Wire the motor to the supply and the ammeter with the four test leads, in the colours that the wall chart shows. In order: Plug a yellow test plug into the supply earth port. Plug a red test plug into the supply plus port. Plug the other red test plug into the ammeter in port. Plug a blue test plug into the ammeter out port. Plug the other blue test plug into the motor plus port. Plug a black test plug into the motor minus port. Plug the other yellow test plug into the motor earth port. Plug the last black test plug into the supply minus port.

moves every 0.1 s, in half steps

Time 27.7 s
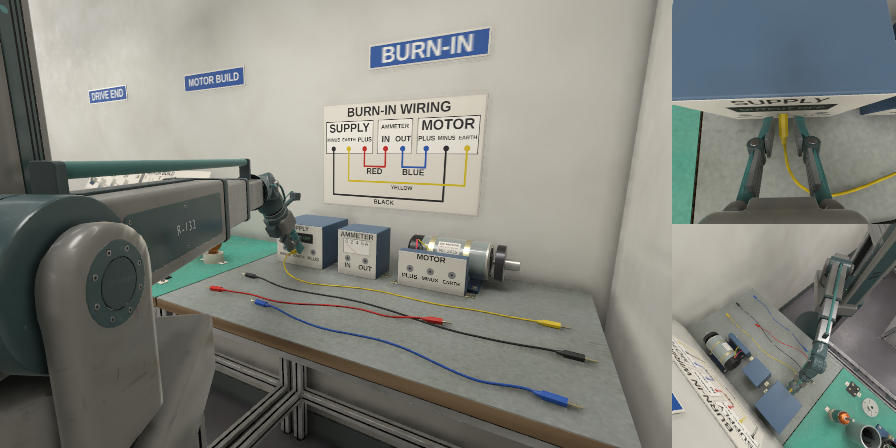C511 R468567505529581552587500452025e451521451

R483464475500498500500
R476452462500488500500
R470450456500474500500
R469456455500462500500
R469466458499454501500
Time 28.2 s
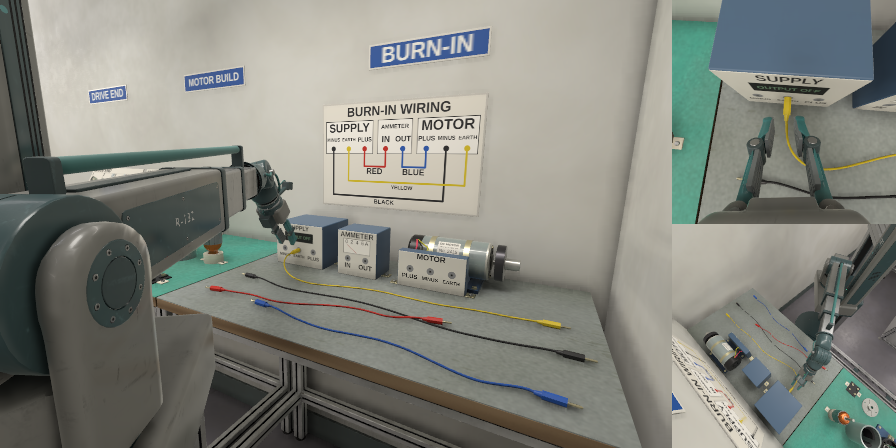C511 R463558498521581555593500464025e450514442

R469478460499452501500
R468484462500450500500
R466492460500450500500
R466496460500450500500
R466502460500450500500
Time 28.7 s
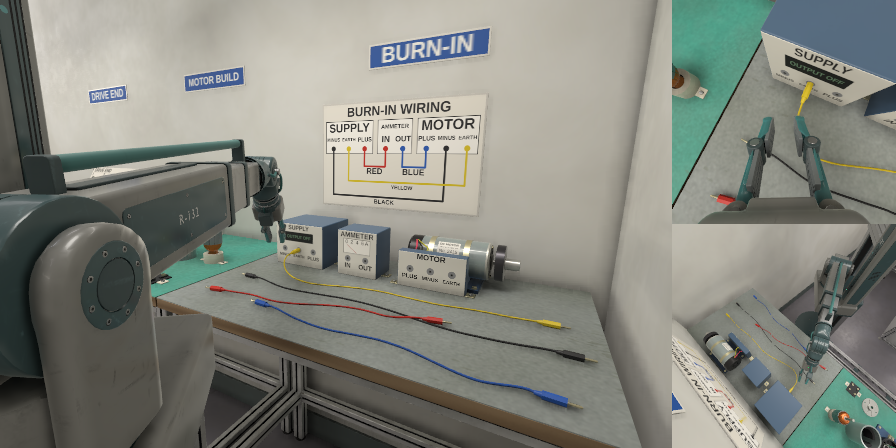C511 R456556489501581559600500498025e453511432

R466506460500448500500
R465508459500448500500
R465510459497450500500
R463510460497450500500
R465512462499450501500
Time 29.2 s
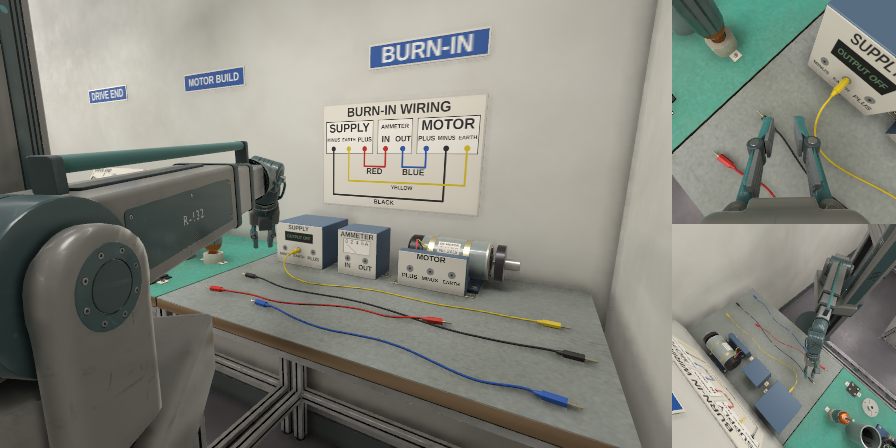C511 R449557481481582554594500533025e457512426

R466512460500448500500
R466512460500450500500
R465510459500450500500
R465510459500450500500
R465510459500448500500
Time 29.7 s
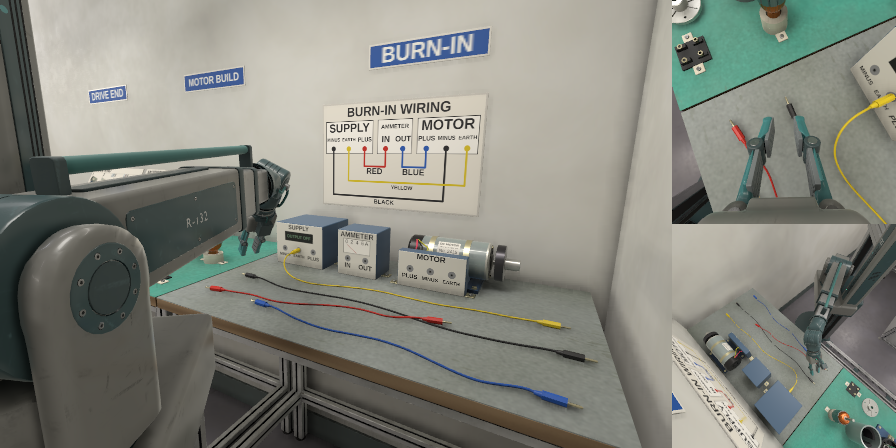C511 R442560473463582545577500564025e460514423

R465510459499448499500
R465510459497450500500
R466510458497450500500
R468510459499450501500
R466512458500450500500
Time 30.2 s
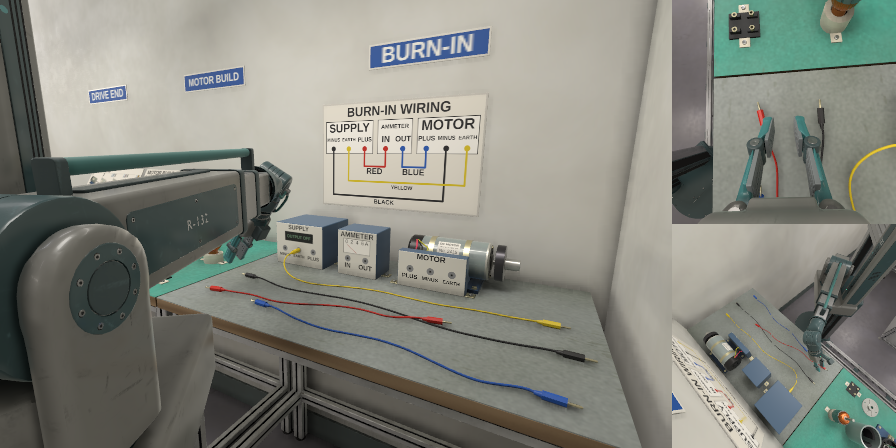C511 R435562464450582528549500587025e460516423

R465512456500456500500
R463512455500464500500
R472508466500478500500
hold
hold
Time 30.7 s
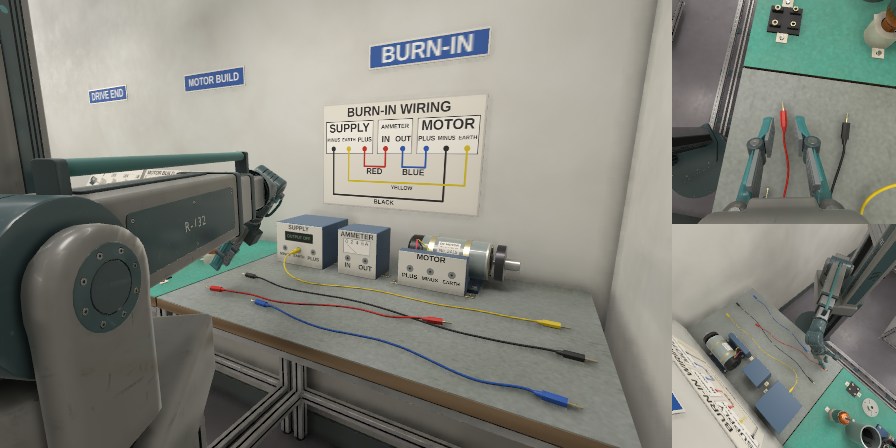C511 R430563457446582518532500595025e458517422

hold
hold
R496516501
R492532503
R487548504
R486556506
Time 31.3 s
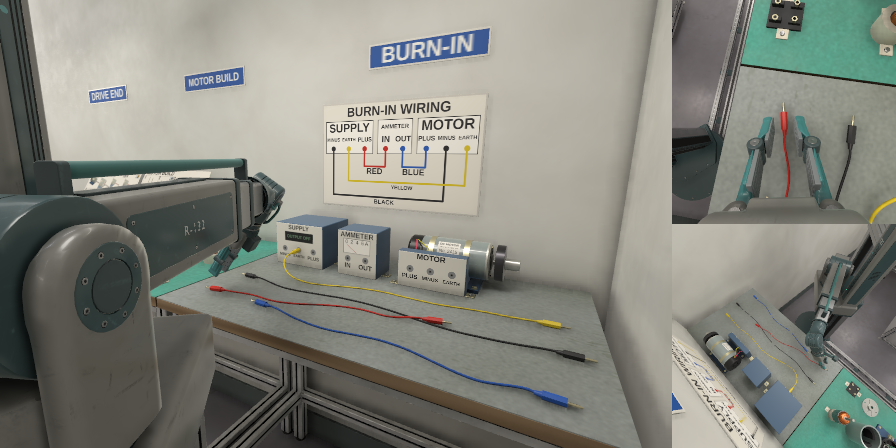C511 R428569458446582518532500595025e457521422

R487556504
R492552503
R496542501
R500532500
R500520500
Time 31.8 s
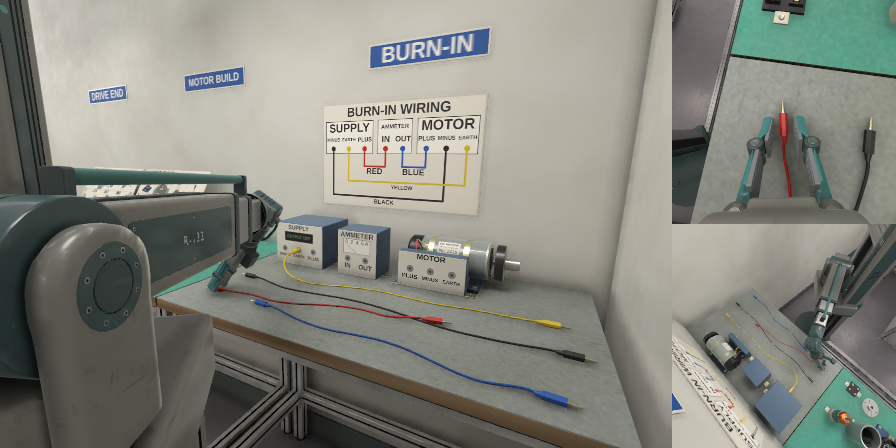C511 R427578458446582518532500595025e455529423

hold
hold
R500500500499498499475
hold
R500500500
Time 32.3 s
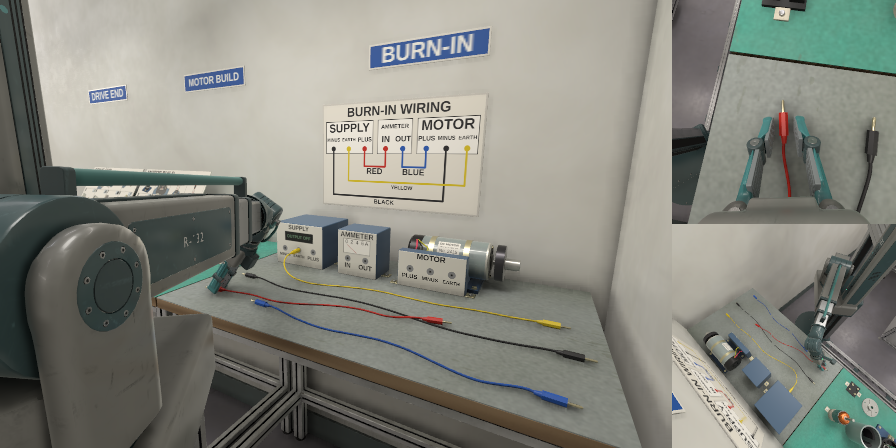C511 R427579458446582517531500595023e455530423

R500500500500500500500
hold
hold
hold
hold
R500498500
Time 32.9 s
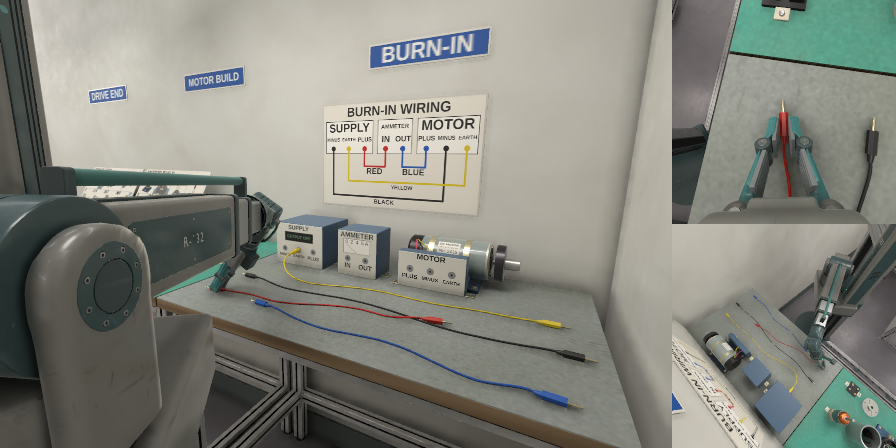C511 R427579458446582518531500595011e455530423

R500484500
R500470500
R500454500
R500450500
R499462499
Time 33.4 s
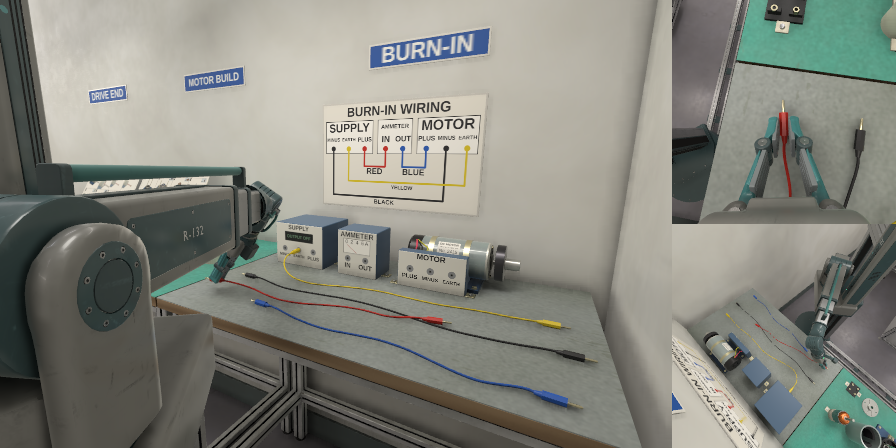C511 R427571458446582518531500595011e455525423

hold
hold
R500498500
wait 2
R511486508500510500500
R525472517500520500500
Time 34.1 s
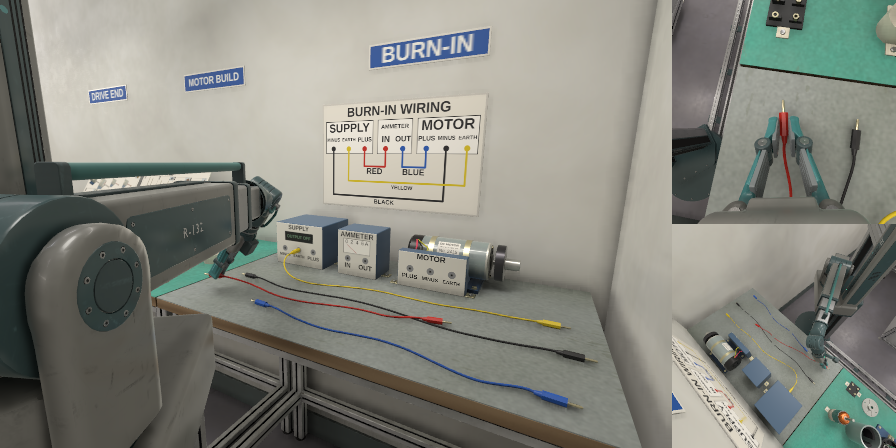C511 R427570458446582518532500595011e455522423

R535464521500534500500
R538464524500542500500
R538470524500548500500
R540474525500550500500
R541476524501550501500
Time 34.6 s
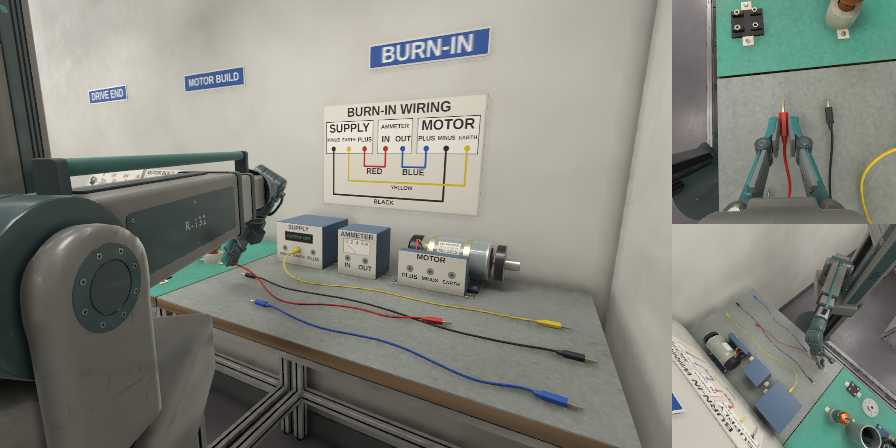C511 R435563463453582532557501582011e458516420

R542480525500550500500
R542484525501550499500
R544488527501550499500
R544492527501550499500
R545494528500550500500
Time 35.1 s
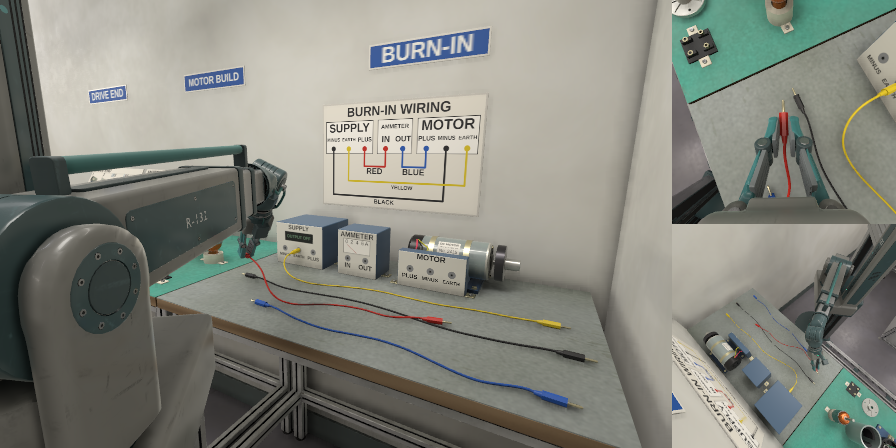C511 R443560469467582546582500557011e459514417

R545498528500550500500
R547498527500552500500
R545500525501552499500
R545500525501550499500
R545500525500550500500
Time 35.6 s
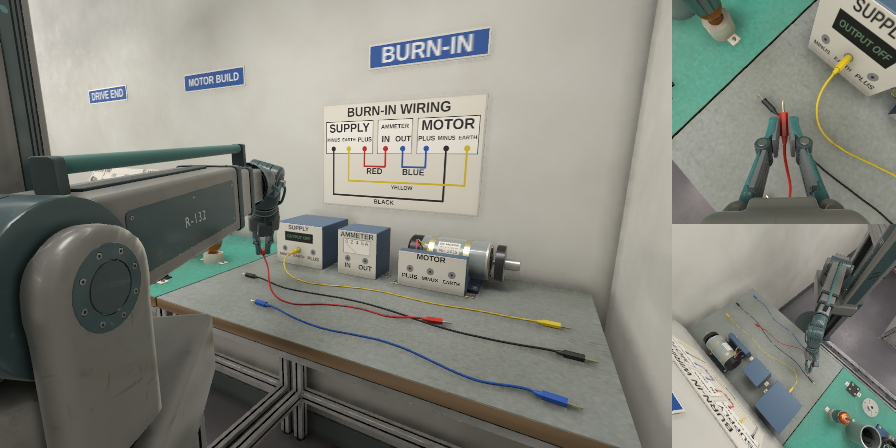C511 R452559474486582555597500525011e458514418

R547500527500550500500
R547500527500550500500
R547500527500550500500
R545502525500550500500
R544504527500552500500
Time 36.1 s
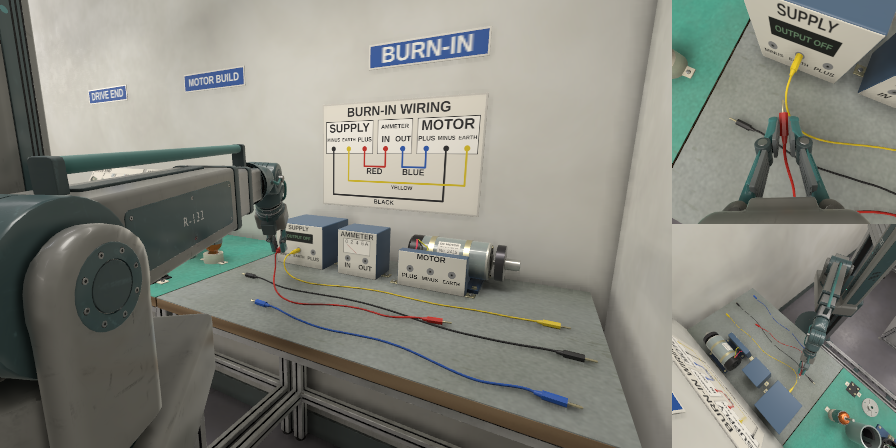C511 R462559480505582556600501490011e456514423

R542508528501552499500
R542512531501550499500
R545520534500546500500
R545528540500542500500
R540536540500530500500
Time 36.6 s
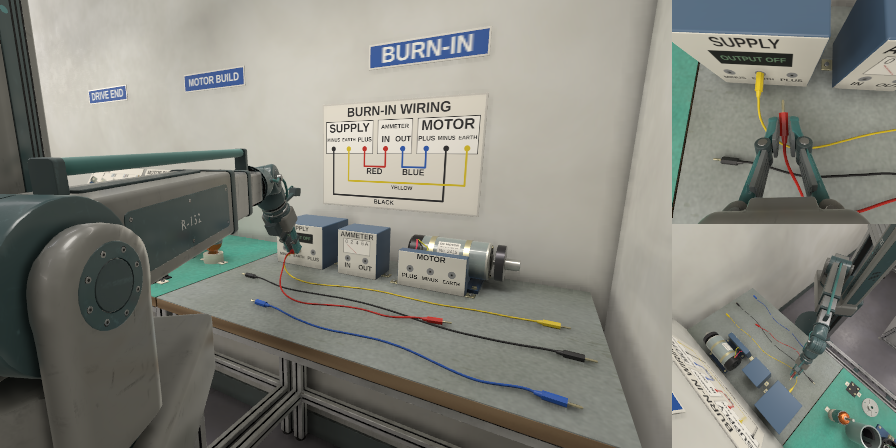C511 R471562486524582552591501458011e455516432

R531538537
R520528525
hold
hold
hold
